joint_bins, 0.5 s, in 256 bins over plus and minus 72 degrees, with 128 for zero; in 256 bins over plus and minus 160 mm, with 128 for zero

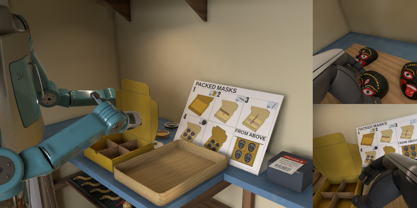R joints 19 25 -32 106 67 -53 26, 403 -6 212, -31 75 -58, 92 38 0, 34, tips 15 22 124, 24 71 125, 6 71 125. L joints 11 20 14 70 -20 -58 101, 442 564 23, 42 5 -91, 14 -99 0, 38, tips 16 -10 124, 15 -83 125, 6 -44 70. Torso joints 408. Base. Camera 396 -957 571, 13 95 -29, 99 -14 -3

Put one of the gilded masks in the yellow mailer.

128 128 128 128 128 128 128 90 128 128 128 128 128 128 128 128 128 124 132 128 138 134 122 125 62 128 128 128 128 129 128 128 128 125 128 128 128 128
